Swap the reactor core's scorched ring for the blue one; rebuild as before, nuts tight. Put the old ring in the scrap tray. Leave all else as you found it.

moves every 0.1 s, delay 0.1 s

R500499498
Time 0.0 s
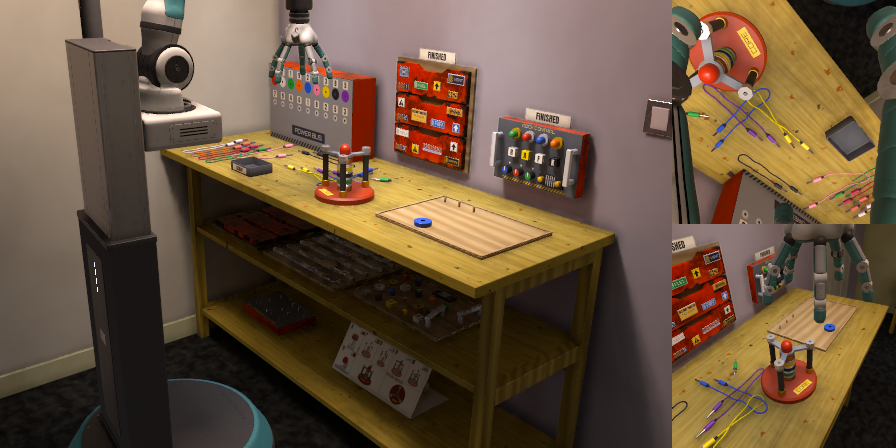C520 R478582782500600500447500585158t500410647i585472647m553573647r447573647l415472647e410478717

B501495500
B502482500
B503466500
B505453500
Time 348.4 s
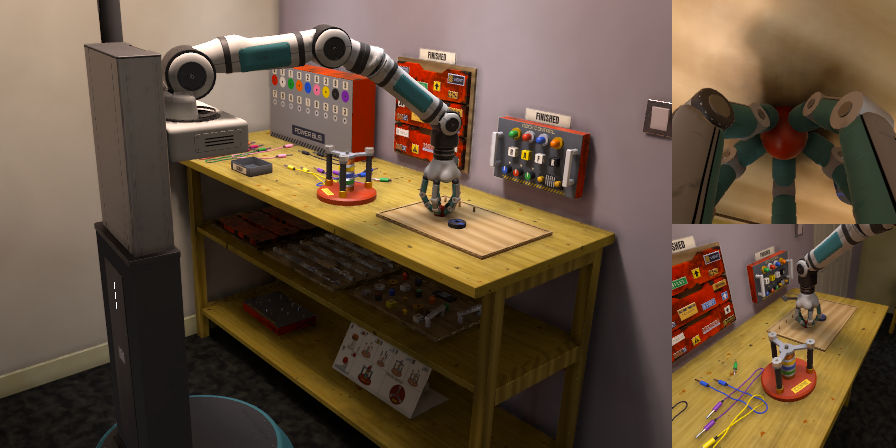C520 R580669740500600500514500401026t500480645i518494644m513517645r488517644l480493645e498552711

R499498499l525509483
R499493499l526509483
R499484500t500517490i478507486m483478482
R499475500t500514492i482506489m486482486r512483488l522508486
R497463501i483506490
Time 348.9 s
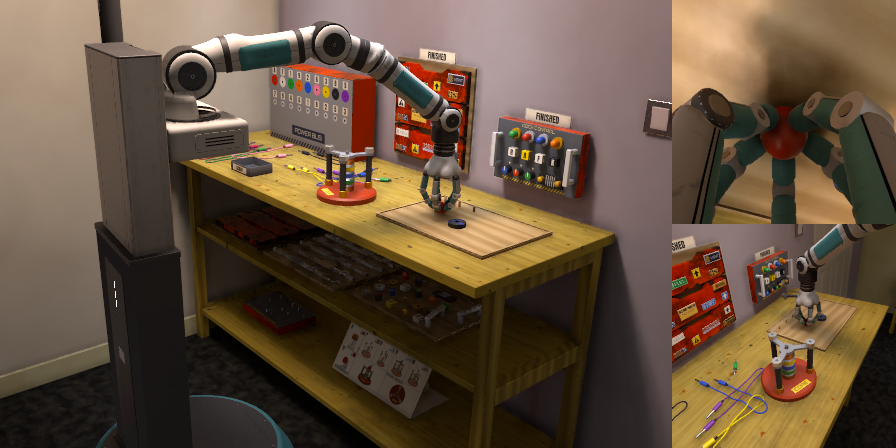C520 R580665740500600500514500401025t500480645i518494644m512517645r487517644l480493645e498550711

R495451502
R491442505t500516491i481506488m485480484r513482487l524508485
R485439509t500514492i482506490m486481486r512483488l522508486
R477441514t500516491i481506488m485480484r513482486l524509484
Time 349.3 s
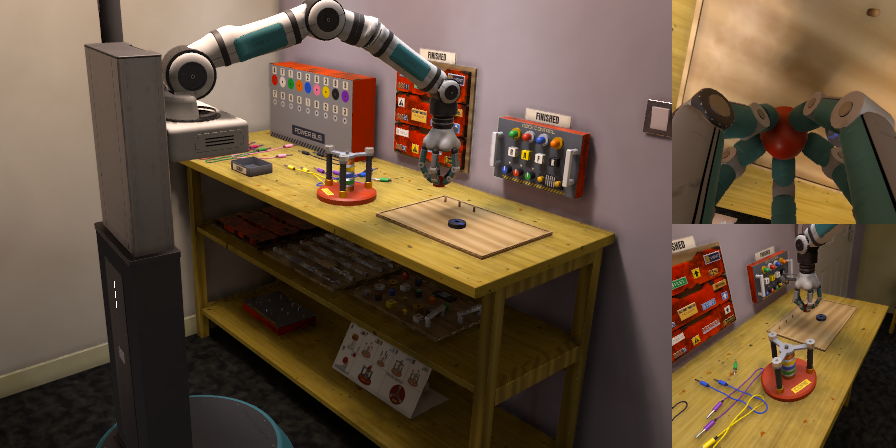C520 R578644742501600500514500401026t500480645i519494644m512517645r487517644l480493645e494535710

R469446520t500518490i478507487m483478482r515480485l526509483
R461456526
R454467530
R449478533
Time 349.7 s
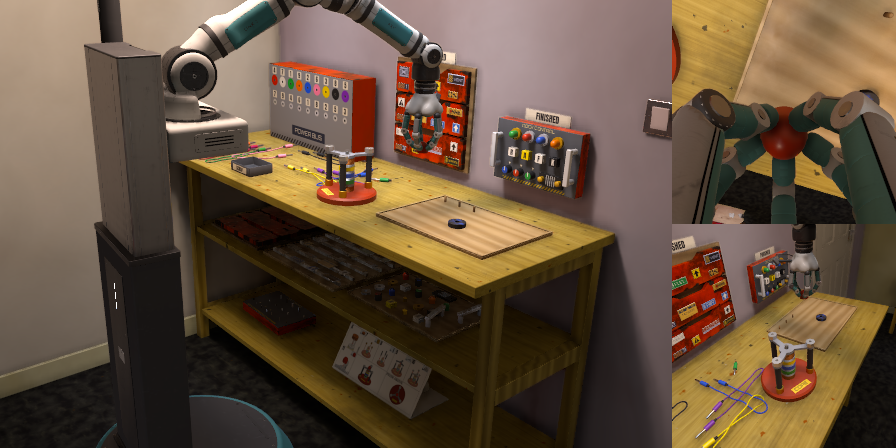C520 R564623752501600500514500401025t500480645i519494644m512517645r487517644l480493645e483516712

R447487535t500517489i479506487r514480485l525509483
R446494536t500515491i481506489m485480484r513482487l523509485
R445498536t500513493i485505492m487483487r511485490l520508488
R446500536
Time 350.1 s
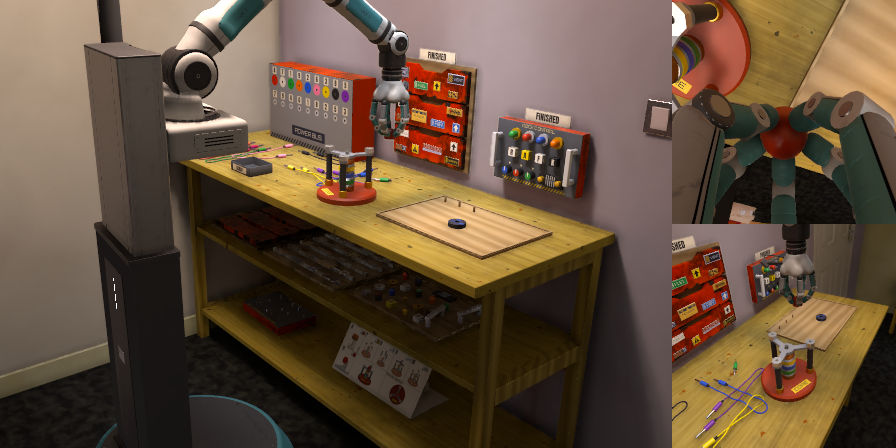C520 R541619767501600500514500401025t500480645i519494644m512517645r487517644l480493645e470505717

R446502535i485504492
R451503532
R459505527l520507488
R471507518t500515492i483505491m485481486r512483488l523508486
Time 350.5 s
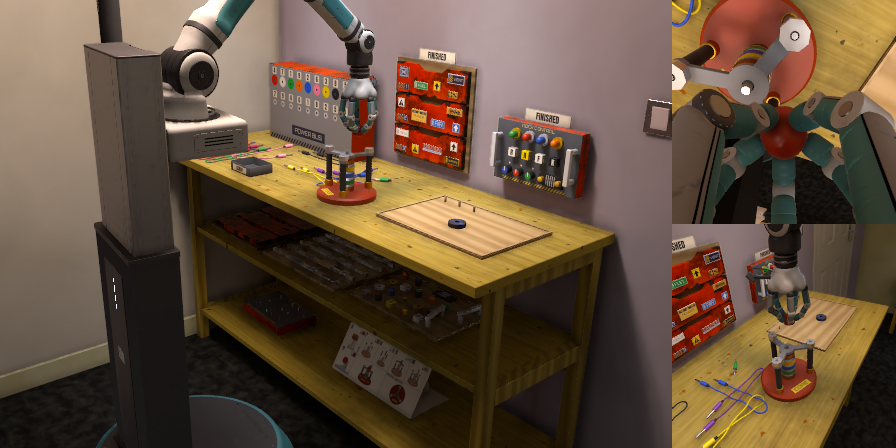C520 R520620782501600500514500401026t500480645i519494644m512517645r487517645l480493645e459500723

R484508509t500513493i486504493m487483488r510485490l519507488
R493506503m487484488
Rt500512493l519507489
Ri487504493m488484488r510486491
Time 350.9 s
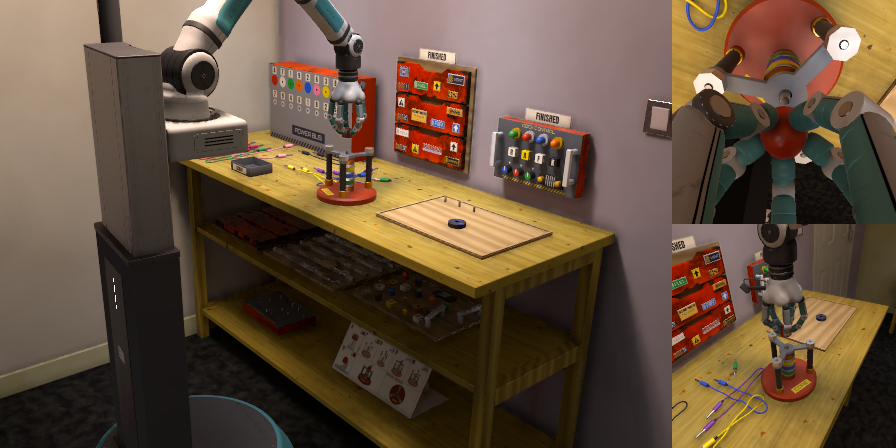C520 R513623787500600500514500401026t500480645i519494644m512517645r487517645l480493645e457501726

hold
R500499498
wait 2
R500499497
hold
R500499498
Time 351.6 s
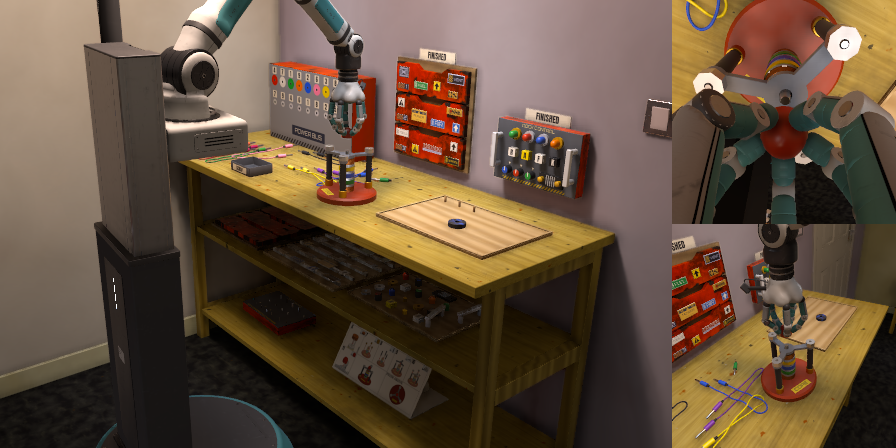C520 R513623786500600500514500401026t500479645i519494644m512517645r487517645l480493645e457501726

hold
hold
R500505499
R500511498i487504494m487484488
R500517498
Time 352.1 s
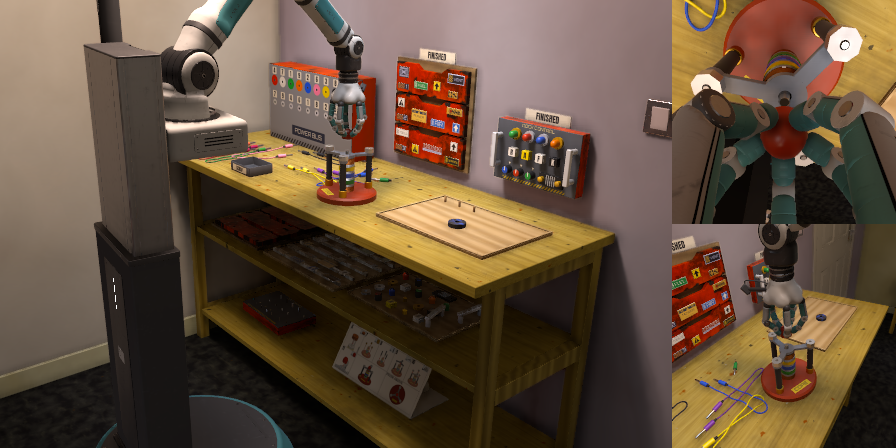C520 R513625786500600500514500401026t500479645i519494644m512517645r487517645l480493645e457501726

R500520499
R500517499
R500511499
R500507498
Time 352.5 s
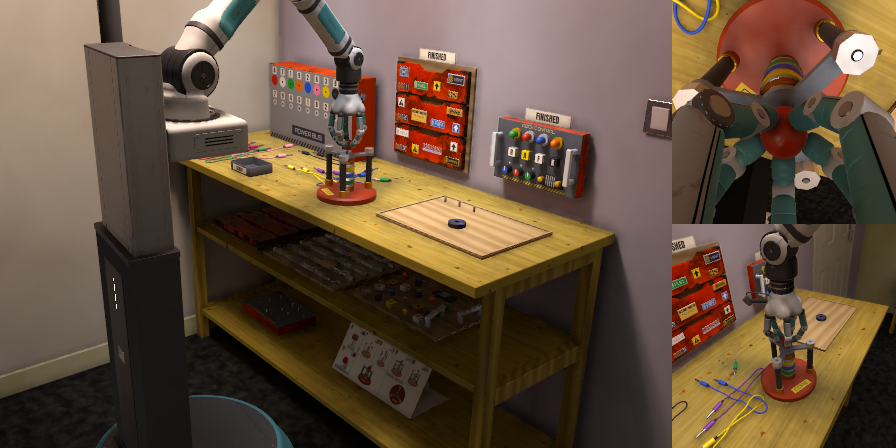C520 R514633787500600500514500401026t500479645i519494644m512517645r487517645l480493645e460505729

R499506498
R500503498
hold
Ri488503494r509486491l518508489
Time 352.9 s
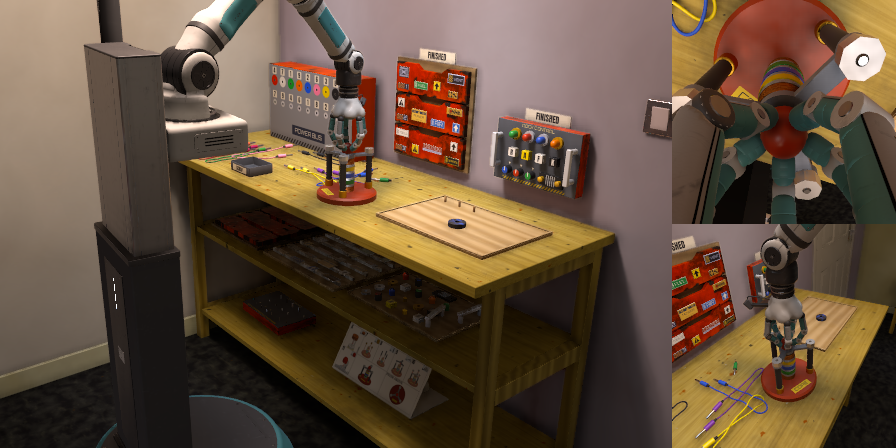C520 R514635786500600500514500401026t500479645i519494644m512517645r487517645l480493645e461506730

R499499499
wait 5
R499501499
R499504499
R499506498
